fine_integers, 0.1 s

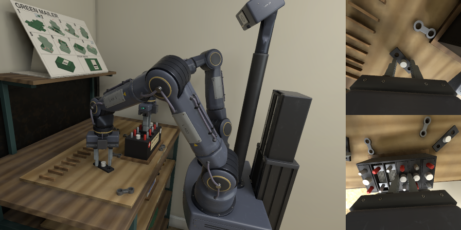R 391 -43 120, 0 0 -100, -2 -100 0, 22. L 487 168 34, 0 0 -100, -91 -41 0, 36. Base. Camera 131 786 449, 16 -94 -29, -98 -20 10
39080,-4305,11966,-31386,373,-70,2169,48688,16811,3391,-26311,17116,-46,3578,0,0,0

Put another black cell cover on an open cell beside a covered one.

39093,-4296,11914,-31389,380,-7,3161,48708,16819,3395,-26311,17118,-53,878,7,-1,2
